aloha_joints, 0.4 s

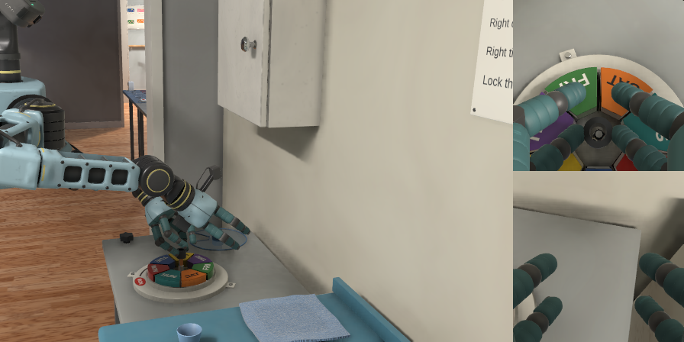R joints 87 131 -100 129 -94 29 -93, 381 -501 1061, 77 0 -64, 0 -100 0, 58, tips 19 -37 131, 19 37 131, -19 37 131, -19 -37 131. L joints 37 -11 -72 85 21 -62 106, 380 -274 949, 31 -63 -71, -90 -44 0, 17, tips 19 17 131, 19 -17 131, -19 -18 131, -19 18 131. Torso joints 771. Base. Camera -174 -1473 1490, 52 82 -26, 85 -53 3
[0.640, -0.190, -1.254, 1.476, 0.371, -1.074, 1.850, 0.16, 0.019, 0.017, 0.131, 0.019, -0.017, 0.131, -0.019, -0.018, 0.131, -0.019, 0.018, 0.131, 1.523, 2.281, -1.744, 2.248, -1.640, 0.512, -1.627, 0.52, 0.019, -0.037, 0.131, 0.019, 0.037, 0.131, -0.019, 0.037, 0.131, -0.019, -0.037, 0.131, 0.771, 0.000, 0.000, 0.000]

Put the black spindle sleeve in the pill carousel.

[0.594, -0.179, -1.280, 1.411, 0.336, -0.976, 1.839, 0.16, 0.019, 0.017, 0.131, 0.019, -0.018, 0.131, -0.019, -0.012, 0.129, -0.019, 0.013, 0.130, 1.523, 2.281, -1.745, 2.247, -1.640, 0.512, -1.627, 0.52, 0.019, -0.037, 0.131, 0.019, 0.037, 0.131, -0.019, 0.037, 0.131, -0.019, -0.037, 0.131, 0.771, 0.000, 0.000, 0.000]
